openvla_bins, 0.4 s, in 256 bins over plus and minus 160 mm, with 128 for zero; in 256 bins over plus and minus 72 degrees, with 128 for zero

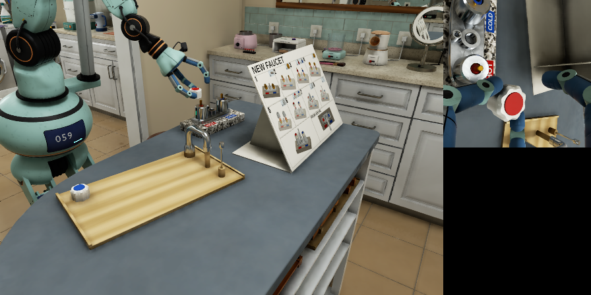R -77 -187 1034, 70 66 28, 30 8 -95, 48, tips 0 -26 147, 34 19 147, -27 16 148. Camera 1292, 0 -89 -45

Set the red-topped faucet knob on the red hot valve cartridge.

135 125 157 128 121 125 59 128 128 128 128 128 128 128 128 128
